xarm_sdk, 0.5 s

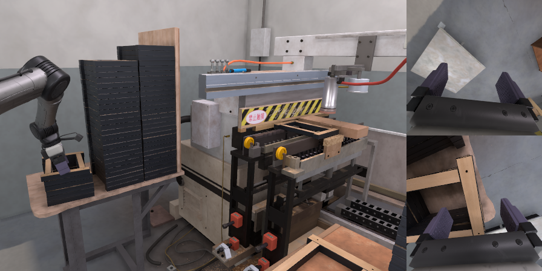R 552 -528 757, -2 -28 -96, -100 8 0, 93. L 443 -50 914, 0 -13 -99, -71 -70 9, 94. Base. Camera -624 -439 1191, 81 -52 -28, -54 -84 1
right.set_servo_cartesian([552.4, -528.1, 757.4, 179.8, -16.1, -94.4])
right.set_gripper_position(845)
left.set_servo_cartesian([442.9, -50.2, 913.7, 174.6, -5.6, -45.1])
left.set_gripper_position(850)
base.move(0.0, 0.0, 0.0)

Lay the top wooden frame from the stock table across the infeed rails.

right.set_servo_cartesian([552.5, -535.6, 732.8, 180.3, -16.1, -94.4])
right.set_gripper_position(506)
left.set_servo_cartesian([443.4, -49.7, 913.9, 174.7, -5.6, -45.1])
